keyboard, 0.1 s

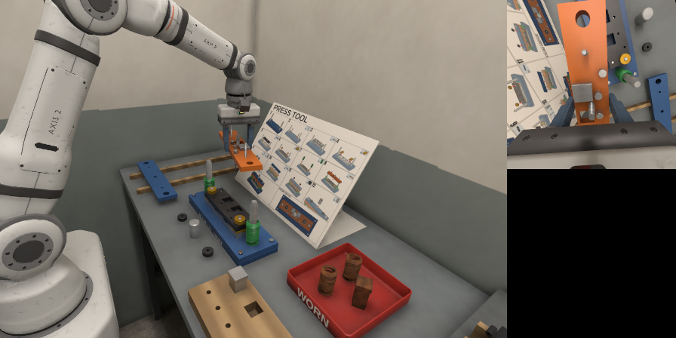R -32 314 788, 0 100 1, -95 0 -30, 58. Base. Camera 490, 2 44 90, 100 -4 0

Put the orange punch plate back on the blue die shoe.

> s19 q2 x10
